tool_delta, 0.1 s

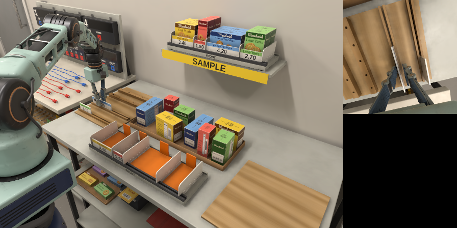R -357 614 1129, -1 100 -1, -61 -1 -79, 22. Base. Camera 665, 0 52 85, 100 1 0

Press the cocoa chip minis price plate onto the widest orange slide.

R500500502500500500478 B500500500
